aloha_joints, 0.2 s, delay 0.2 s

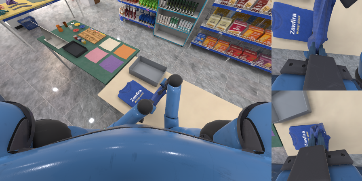R joints 1 0 131 -2 -111 36, 458 -228 310, 34 -4 -94, -59 -79 -18, 12. L joints -60 0 131 -9 -109 17, 302 -99 312, 31 -24 -92, -62 -79 -1, 13. Torso joints 838. Base. Head 0 62. Camera 94 0 945, 47 0 -88, 0 -100 0
[-1.044, 0.000, 2.279, -0.159, -1.900, 0.298, 0.14, 0.013, 0.004, 2.284, -0.034, -1.938, 0.635, 0.12, 0.838, 0.000, 0.000, 0.000, 0.002, 1.083]

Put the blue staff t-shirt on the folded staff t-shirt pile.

[-1.049, -0.002, 2.277, -0.159, -1.895, 0.303, 0.08, 0.020, -0.002, 2.285, -0.033, -1.934, 0.629, 0.07, 0.838, 0.000, 0.000, 0.000, 0.002, 1.083]
